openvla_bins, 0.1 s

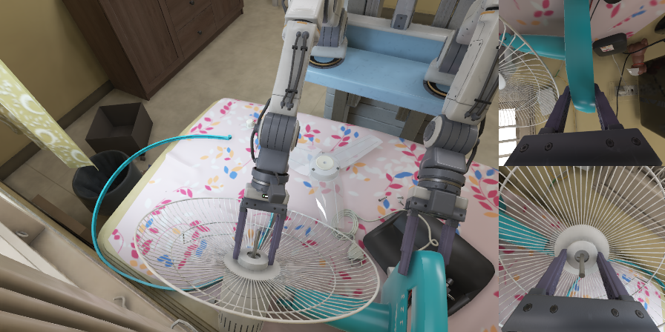R 9 175 578, -18 97 19, -98 -18 -3, 57. L 282 176 486, -30 94 -14, 92 25 -29, 39. Camera 1434, -12 -59 -80

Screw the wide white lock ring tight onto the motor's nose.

128 128 128 128 128 128 228 128 128 128 128 128 128 101
